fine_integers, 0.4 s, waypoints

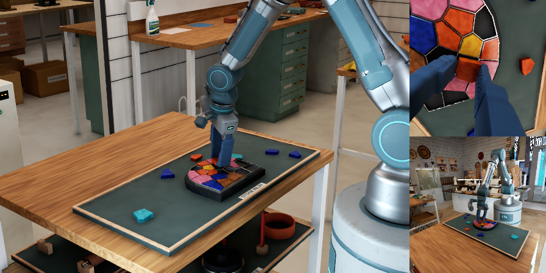R 515 -225 946, 13 -16 -98, 64 -74 21, 32. Base. Camera 134 1070 1516, 29 -89 -35, -95 -30 -1
51515,-22534,94624,27614,10195,992,3154,0,0,0

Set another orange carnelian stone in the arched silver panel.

51538,-22483,93797,27605,10214,873,2089,2,1,-1
